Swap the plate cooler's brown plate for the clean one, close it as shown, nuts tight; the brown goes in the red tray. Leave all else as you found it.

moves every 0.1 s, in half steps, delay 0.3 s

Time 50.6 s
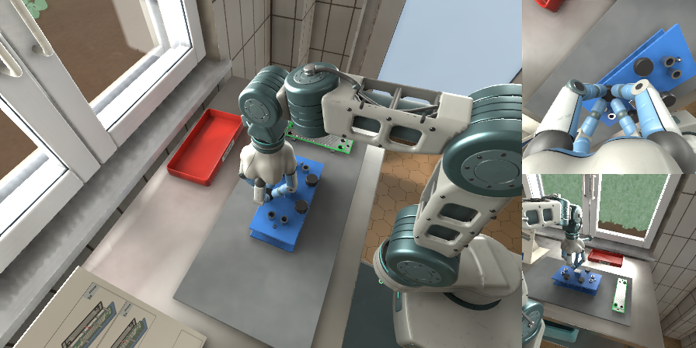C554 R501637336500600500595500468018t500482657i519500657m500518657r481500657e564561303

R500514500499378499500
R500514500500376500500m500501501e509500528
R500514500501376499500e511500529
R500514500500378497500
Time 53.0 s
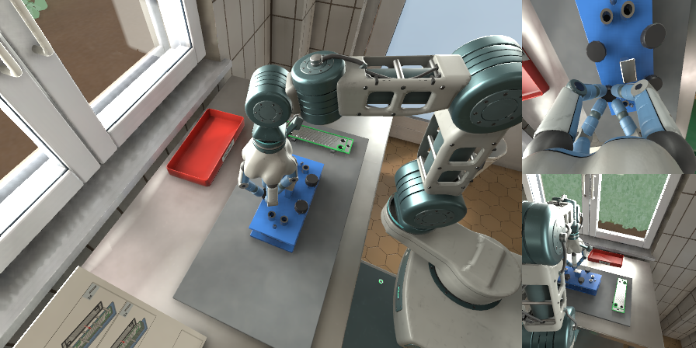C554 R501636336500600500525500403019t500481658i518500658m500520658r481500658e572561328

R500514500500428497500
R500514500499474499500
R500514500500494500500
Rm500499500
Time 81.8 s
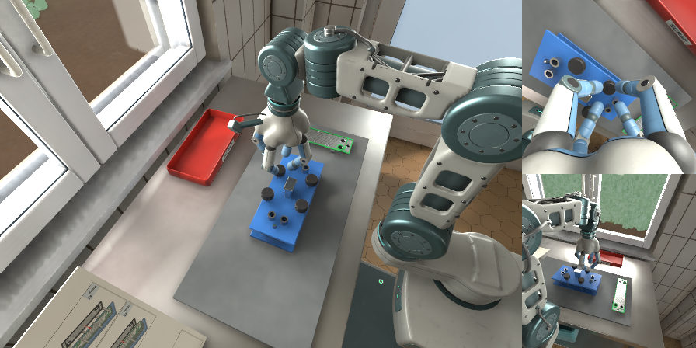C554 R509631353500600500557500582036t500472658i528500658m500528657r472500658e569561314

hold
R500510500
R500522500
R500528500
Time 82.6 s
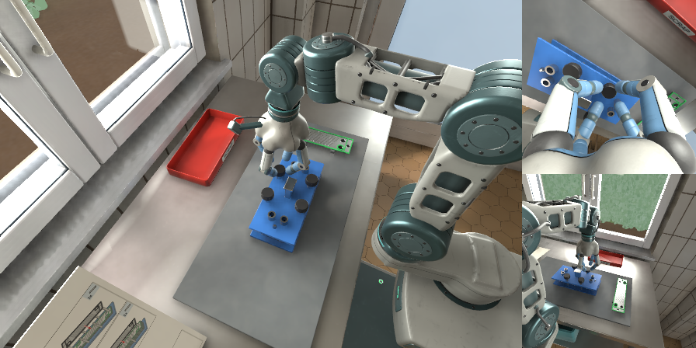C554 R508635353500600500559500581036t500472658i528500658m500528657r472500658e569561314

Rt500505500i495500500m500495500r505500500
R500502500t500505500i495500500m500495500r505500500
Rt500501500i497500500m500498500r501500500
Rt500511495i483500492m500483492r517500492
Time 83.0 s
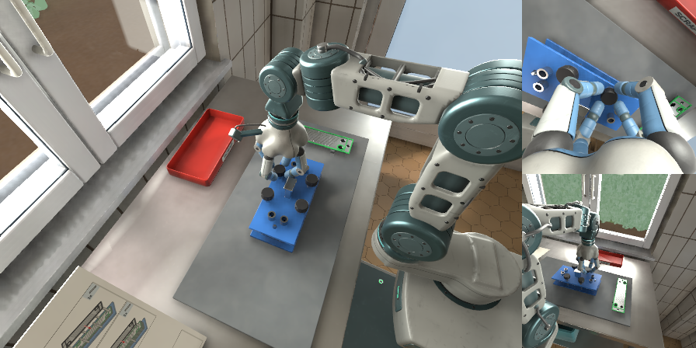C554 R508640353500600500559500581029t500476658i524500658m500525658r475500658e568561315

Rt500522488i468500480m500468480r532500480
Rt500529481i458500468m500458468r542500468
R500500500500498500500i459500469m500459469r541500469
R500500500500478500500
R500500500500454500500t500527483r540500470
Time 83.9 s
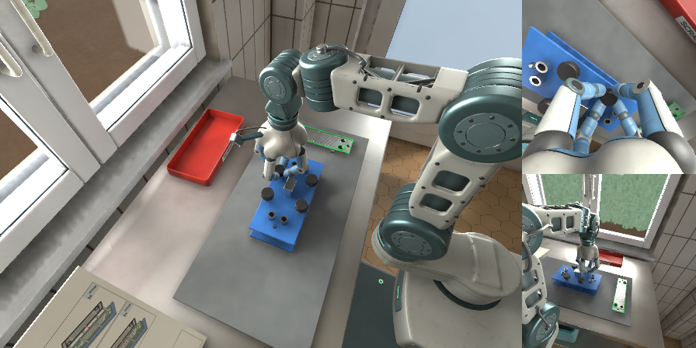C554 R508640353500600500539500592022t500480656i520500657m500521657r479500657e569561316

R500500500499460499500
R500500500499482499500t500521488i468500479m500468479r532500479
R500500500500496500500t500507497i488500495m500488495r512500495
R500498500500502500500t500499500i501500500m500501500r499500500
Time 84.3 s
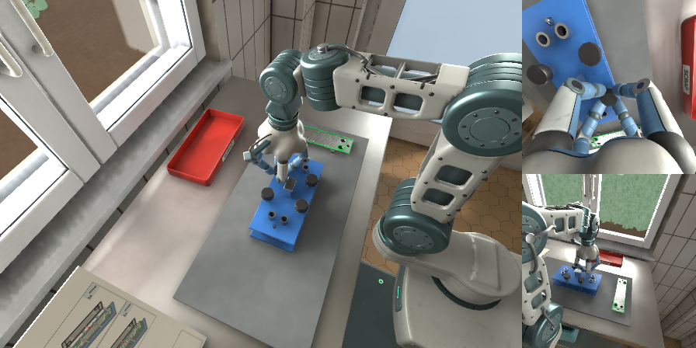C554 R509640353500600501491499600022t500480656i520500657m500521657r479500657e570561318

R500500500500504500500t500497500i503500500m500503500r497500500
Rt500496500i505500500m500505500r495500500
Rt500495500i506500500m500505500r495500500
R500498500t500494500m500504500
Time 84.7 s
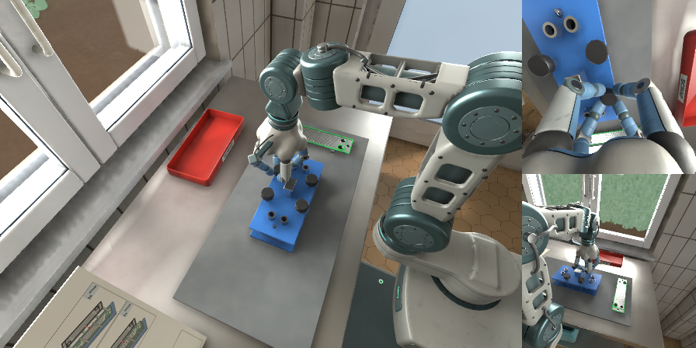C554 R509640353500600500483500599025t500478657i522500658m500522657r478500657e570561318

R500486500500502500500t500494501
R503472500500508500500t500502501i495500500m500495500r505500500
R500466500500530500500t500510501m500495500r505500500
R500470500500554500500t500510500m500495500r505500500
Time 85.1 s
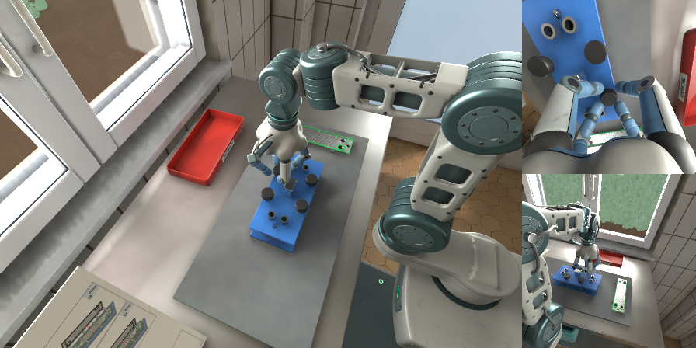C554 R508640353500600500485500599037t500472657i528500658m500528657r472500657e570561318

R500482500500578500500i495500500m500495500r505500500
R500494500500594500500i499500500m500499500r501500500
R500500500500602500500t500507497i489500496m500490496r510500496
R500500500500604500500t500501500i497500500m500497500r503500500
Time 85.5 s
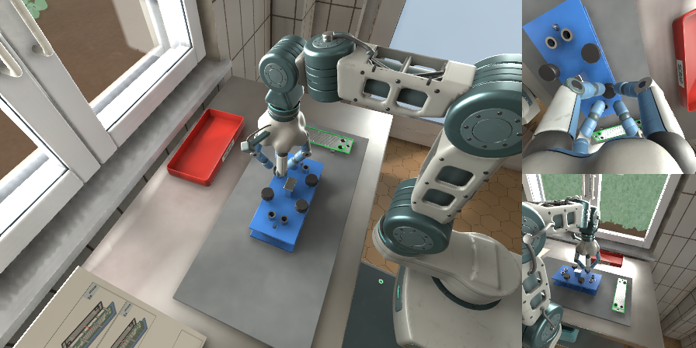C554 R509633353500600500514500599024t500480658i523500658m500523657r477500658e570561316

R500504500500604500500t500505497i491500496m500491496r509500496
R500508500500602500500t500497502i502500502m500502502r498500502
R500510500500602500500t500497501
R500510500500602500500i504500502r496500502
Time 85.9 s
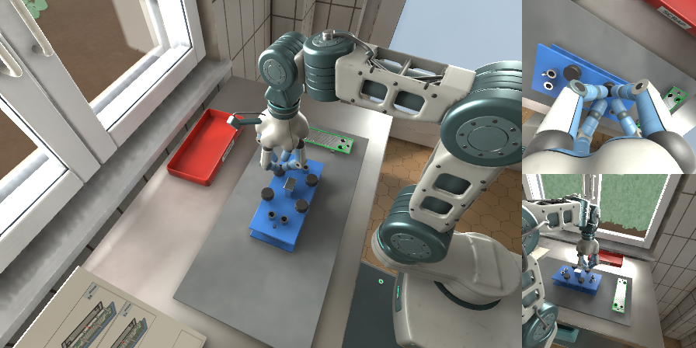C554 R509633353500600500572500570013t500484656i516500656m500517656r483500656e568561313

R500508500500602500500
R500508500500596500500
R500506500500560500500
R500502500501522499500
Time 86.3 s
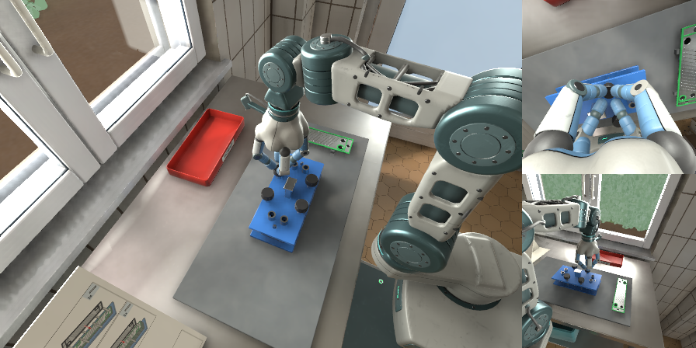C554 R509635353500600500600500500017t500482657i518500657m500518657r482500657e566561310

hold
hold
R500514500
R500526500500490500500
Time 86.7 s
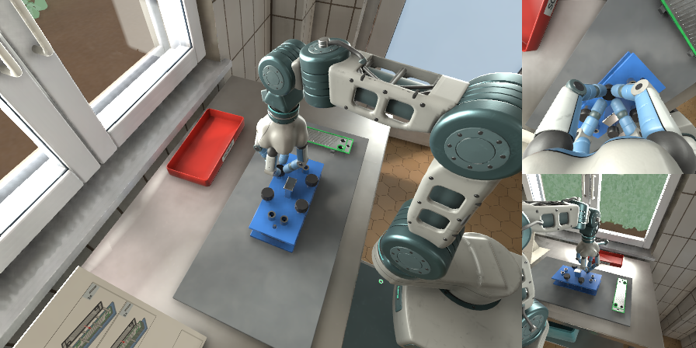C554 R509636354500600500589500455018t500481657i519500657m500518658r481500657e564561309

R500522500500450500500
R500520500500406500500
R500518500499384499500t500500501
R500518500499378499500r500500501e512500522
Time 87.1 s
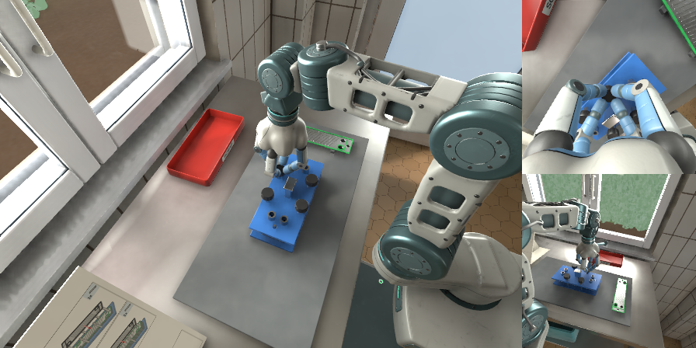C554 R509637353500600501593500462018t500481657i518500657m500518657r482500657e564561309

R500518500499378499500t500502499i496500498m500496498r503500499e512500525
R500518500499378499500t500504498i493500497m500493497r506500497
R500518500500378497500
R500518500500378497500
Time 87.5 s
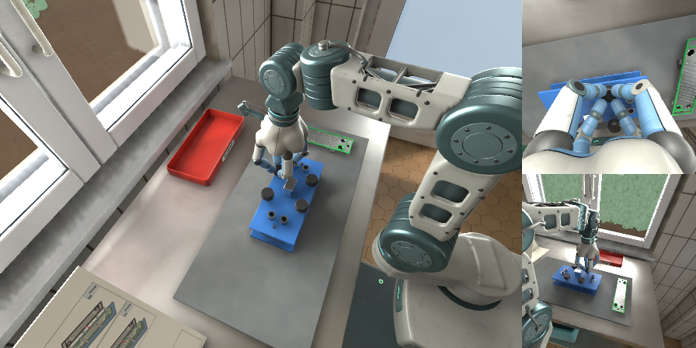C554 R509637353499600501594500533018t500482657i519500657m500518657r481500657e567561312

R500518500499378499500
R500518500499378499500
R500518500499378499500
R500518500500378497500
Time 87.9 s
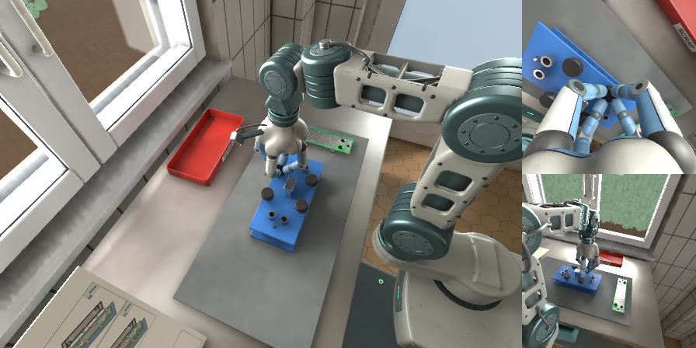C554 R508637353500600501533499594017t500482656i518500657m500518657r482500656e569561316

R500518500500378497500
R500518500499378499500
R500518500499378499500
R500518500500380497500
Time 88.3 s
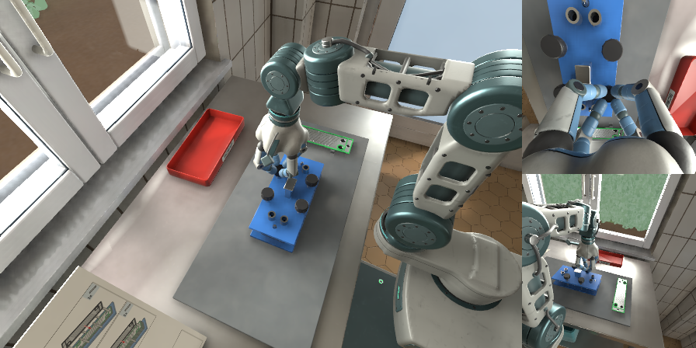C554 R508637353499600501447499585017t500482656i518500656m500518656r482500656e572561320

R500518500500380497500
R499518501500378497500
R499516501499378499500
R500516500499378499500
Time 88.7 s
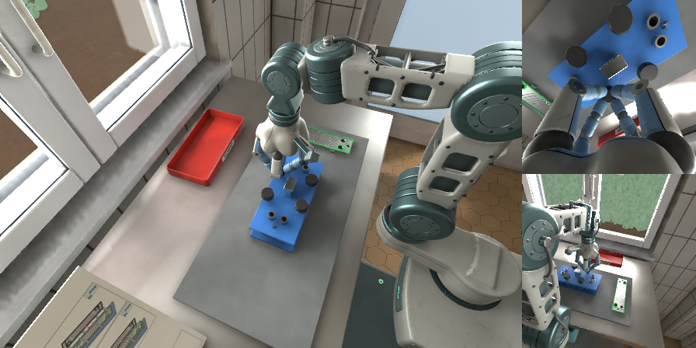C554 R509637353499600500401499512017t500482656i518500656m500518656r482500656e574561324

R500516500500378500500
R500516500501378499500
R499516501501378499500
R499516501500378497500
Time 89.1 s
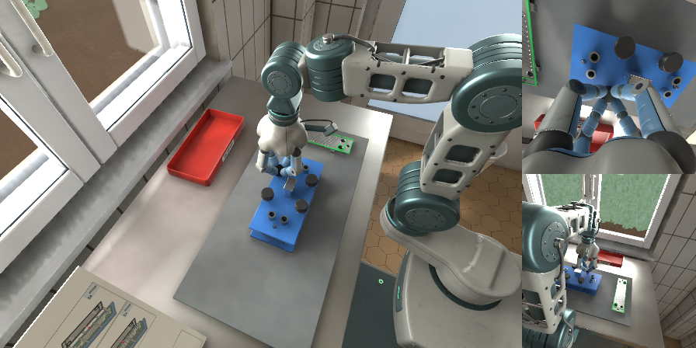C554 R509637353500600500428500430017t500482656i518500656m500518656r482500656e575561329

R499516501499378499500
R500514500499378499500
R500514500500378500500
R500514500500386500500
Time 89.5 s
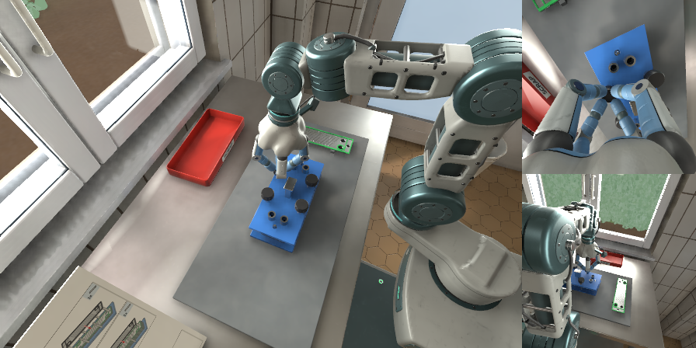C554 R509637353500600500510500400017t500482657i518500656m500518656r482500656e576561332

R500514500500428500500
hold
hold
hold
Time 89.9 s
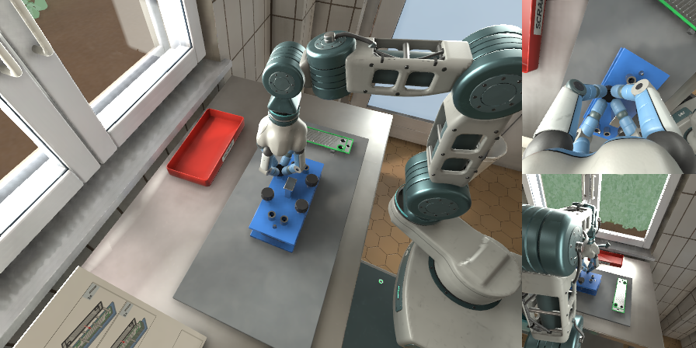C554 R509637353500600500583500443017t500482657i518500656m500518656r482500656e578562335

R500502500t500502499i497500499m500497499r503500499
R500490500499506499500t500499500i501500500m500499500r501500500
R500490500499548499500t500498500i502500500m500502500r498500500
R500494500500594500500r498500500
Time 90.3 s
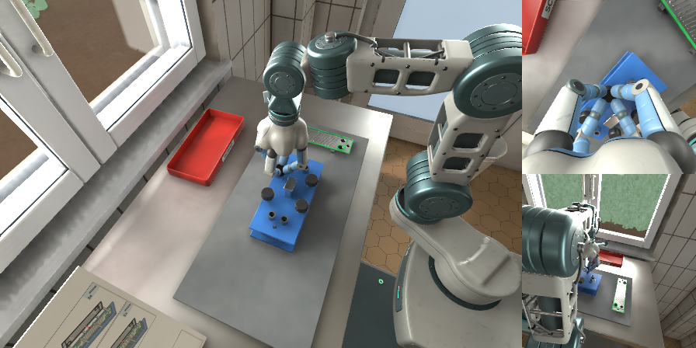C554 R509637353499600500588501453017t500482657i518500656m500518656r482500656e578562335

R499500499500616500500t500498501i503500501m500504501r497500501
R500500500500620500500t500498501r497500502
R500500500500622500500i502500501m500502501
R500500500500622500500t500499500i501500500m500501500
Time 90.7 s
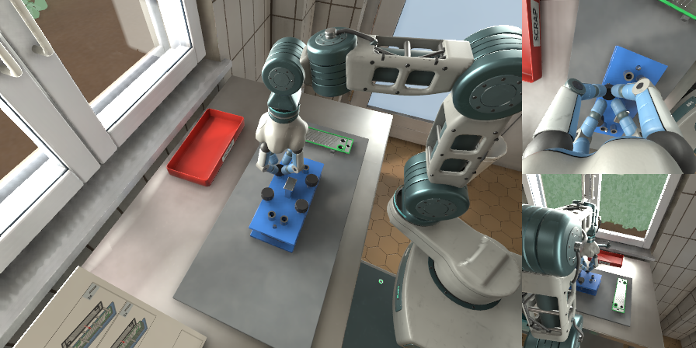C554 R509636353500600500558500419020t500480657i519500657m500519657r481500656e578561334

R500502500499620499500t500506497i491500496m500491496r509500496
R500500500499620499500t500503500i498500500m500498500r502500500
R500500500500620500500t500508496i487500494m500488494r513500493
R500500500501620499500t500515492i477500486m500477486r524500486
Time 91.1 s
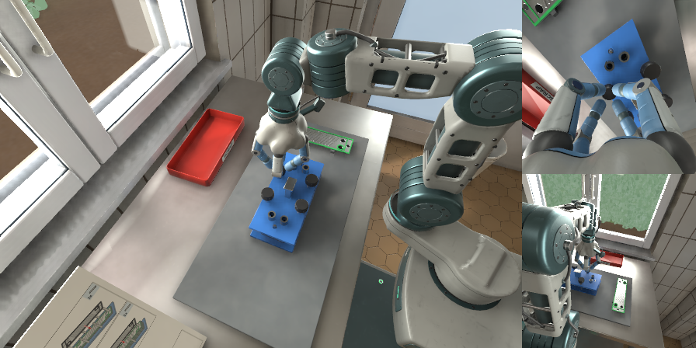C554 R509636353500600500472500404023t500479657i521500657m500521657r479500658e577561331

R500500500500620500500t500502500i497500499m500497499r504500499
R500500500500620500500t500499501i499500500m500498500r501500500
R500500500500620500500t500493504i509500505m500508505r491500505
R500502500500620500500
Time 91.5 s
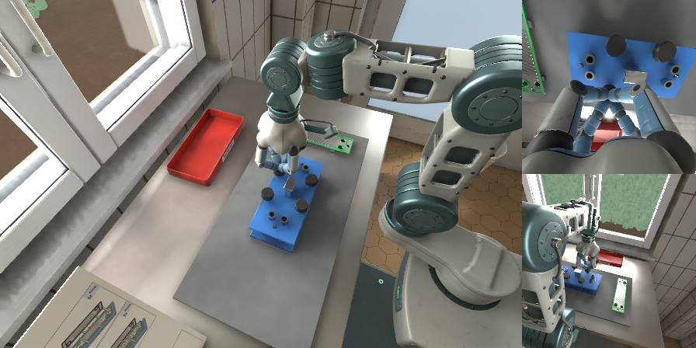C554 R509635353500600500407500462003t500488653i509500652m500511653r491500652e575561327

R500502500500620500500t500496502
R500500500500620500500r497500501
R500500500500620500500m500501500
R500500500500620500500
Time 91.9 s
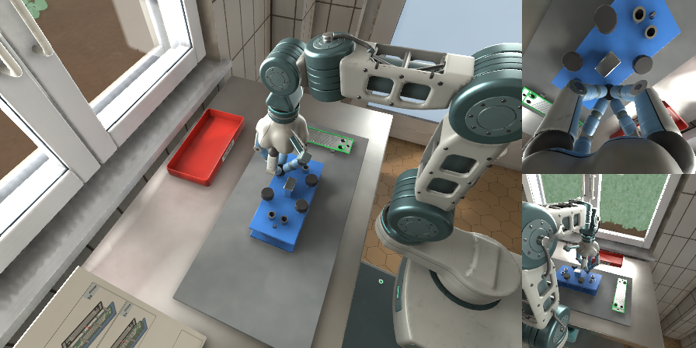C554 R509636354500600500413500549017t500482657i517500657m500517657r483500657e573561323

R500500500500622500500
R500500500500622500500
R500500500500620500500
R500500500501620501500
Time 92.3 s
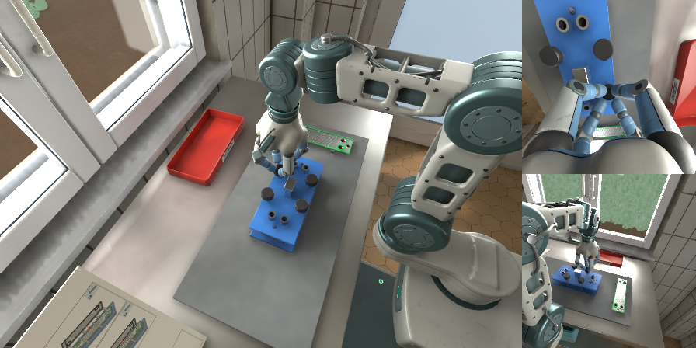C554 R509636354500600500496500600019t500481657i518500657m500519658r481500657e570561317

R500500500501620501500
R501500499500620500500
R500500500500620500500
R500500500500620500500
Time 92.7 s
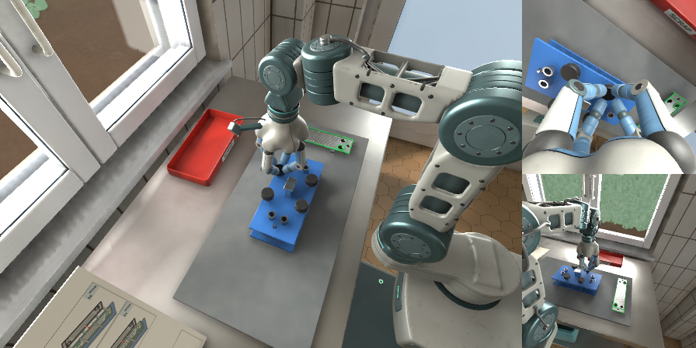C554 R509636354500600500568500574019t500481657i518500657m500519658r481500657e568561314

R500500500500620500500
R500500500500612500500
R500500500500570500500
R500500500501526499500
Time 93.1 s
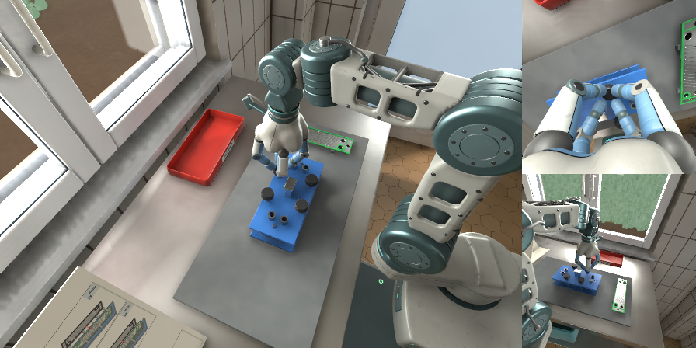C554 R509636353500600500600500493019t500481657i519500657m500519658r481500657e566561310

hold
R499500499
R499502499
R500512500
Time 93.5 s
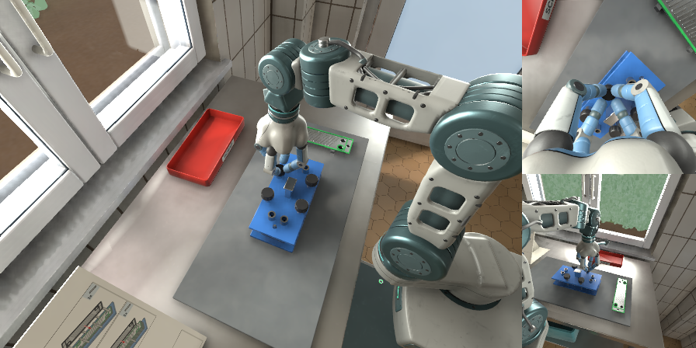C554 R509636354500600500587500452019t500481657i519500657m500519658r481500657e564561309

R500522500500492500500
R500518500500450500500
R500516500500404500500
R500514500499382499500
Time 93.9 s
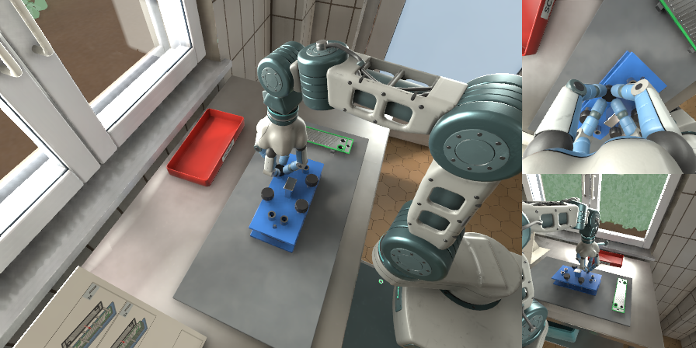C554 R508637353500600500588500453018t500481657i518500657m500519657r481500657e564561309

R500514500499378499500
R500514500499378499500
R500514500499378499500m500500501
R500514500499378499500e513498527
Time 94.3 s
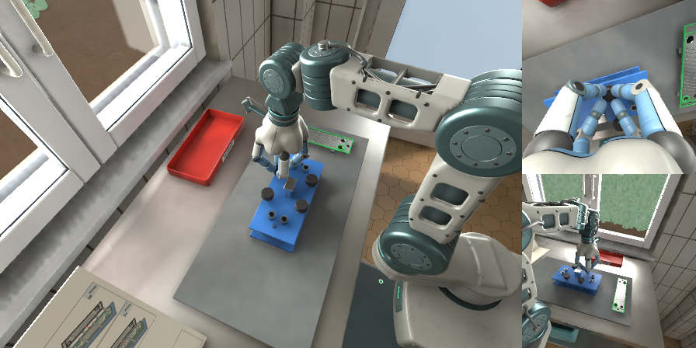C554 R509637353500600501598500519018t500481657i518500657m500519657r481500657e565561310

R500514500499378499500t500500501i501500501
R500514500499376499500r500500501
R500514500499376499500
R499514501499378499500
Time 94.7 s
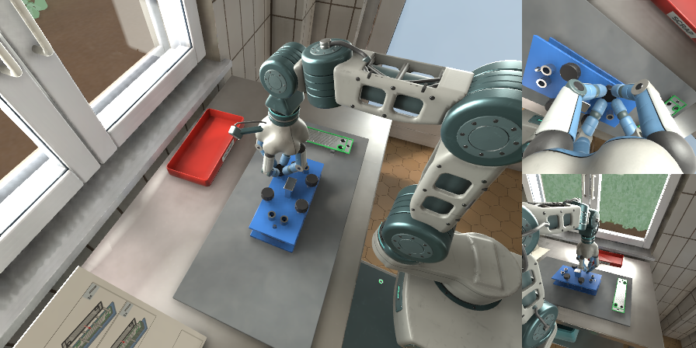C554 R509637353499600501547500588018t500481657i518500657m500519657r481500657e568561314

R499516501500378497500
R500516500500378497500
R500516500499378499500
R500516500499378499500t500499500
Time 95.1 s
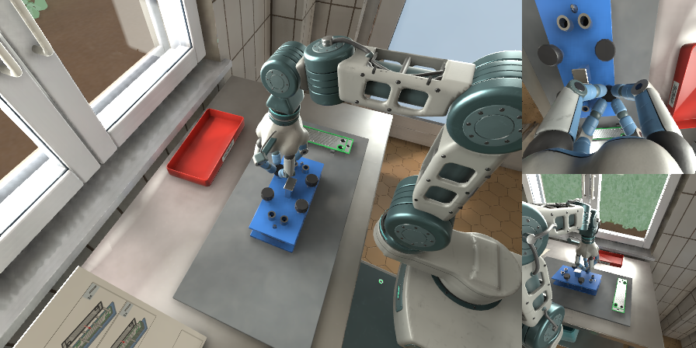C554 R509637353499600500459499591018t500481658i518500657m500519658r481500658e571561318

R500516500499378499500
R500516500500378497500
R500514500500378497500
R500514500499378499500r499500500
